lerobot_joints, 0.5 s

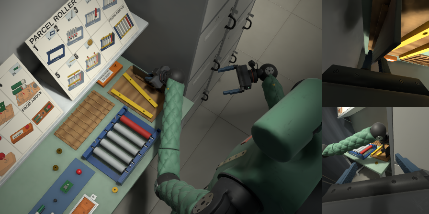R joints -24 -1 39 123 -88 86 -75, 422 -386 197, 64 75 -19, 76 -65 -2, 110. L joints 21 -6 -52 83 -25 -77 -119, 735 -224 72, 69 8 -72, -11 99 0, 18. Torso joints 934. Base. Camera 129 505 1742, 25 -35 -90, -75 -66 5
{"right_j1.pos": -23.8, "right_j2.pos": -0.8, "right_j3.pos": 39.2, "right_j4.pos": 123.3, "right_j5.pos": -87.6, "right_j6.pos": 85.7, "right_j7.pos": -74.6, "right_grip.pos": 100, "left_j1.pos": 21.1, "left_j2.pos": -5.8, "left_j3.pos": -52.1, "left_j4.pos": 82.7, "left_j5.pos": -24.9, "left_j6.pos": -77.1, "left_j7.pos": -119.0, "left_grip.pos": 17, "t1.pos": 934.2, "forward.pos": 0.0, "left.pos": 0.0, "turn_left.pos": 0.0}

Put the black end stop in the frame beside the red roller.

{"right_j1.pos": -23.8, "right_j2.pos": -0.8, "right_j3.pos": 39.2, "right_j4.pos": 123.3, "right_j5.pos": -87.7, "right_j6.pos": 85.7, "right_j7.pos": -74.6, "right_grip.pos": 100, "left_j1.pos": 21.3, "left_j2.pos": -5.5, "left_j3.pos": -52.0, "left_j4.pos": 85.1, "left_j5.pos": -24.3, "left_j6.pos": -79.1, "left_j7.pos": -120.2, "left_grip.pos": 0, "t1.pos": 934.2, "forward.pos": 0.0, "left.pos": -0.1, "turn_left.pos": 0.0}
